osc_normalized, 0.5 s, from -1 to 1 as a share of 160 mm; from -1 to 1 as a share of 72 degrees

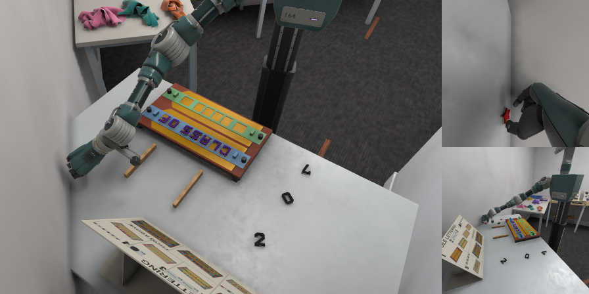R 608 -592 -4, -21 -58 -78, 94 -35 0, 19, tips 15 23 125, 15 70 126, 6 43 74, -10 40 66, -21 39 59. Base. Camera 1084 -85 886, -60 -7 -79, -20 98 6

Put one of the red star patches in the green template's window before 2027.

[-0.018, -0.037, -0.107, 0.000, 0.000, 0.000, 0.63, 0.000, 0.000, 0.000, 0.000, 0.000, 0.000, 0.000, 0.000, 0.000, 0.000, 0.000, 0.000, 0.000, 0.000, 0.000, 0.000, 0.000, 0.000]
